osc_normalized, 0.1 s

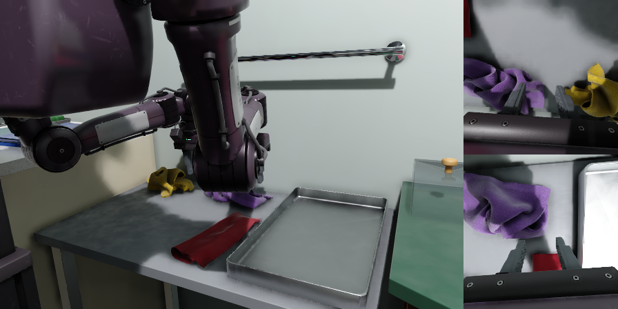R 553 -73 815, 15 0 -99, -1 -100 0, 48. L 559 94 814, 15 0 -99, 0 100 0, 47. Base. Camera -257 -432 1104, 86 44 -25, 44 -90 -4

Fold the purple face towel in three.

[0.069, -0.003, -0.001, 0.000, 0.000, 0.000, 0.13, 0.070, -0.004, -0.004, -0.003, -0.012, 0.000, 0.14, 0.000, 0.000, 0.000]
